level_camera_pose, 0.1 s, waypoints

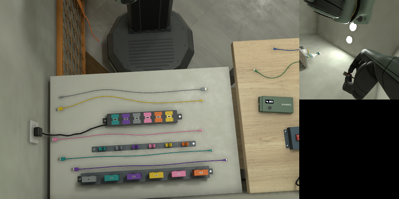R -140 831 489, 45 -3 -89, 33 -92 20, 1, tips 24 42 129, 25 70 130, 8 54 77, -14 51 68. Base. Camera 2269, 0 98 20, 100 0 0
R465708372545497411533408520001t500500500i500500500m500500500r500500500 B500500500

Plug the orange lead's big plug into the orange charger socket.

R465708372546497411532407520000t500505498i501496498
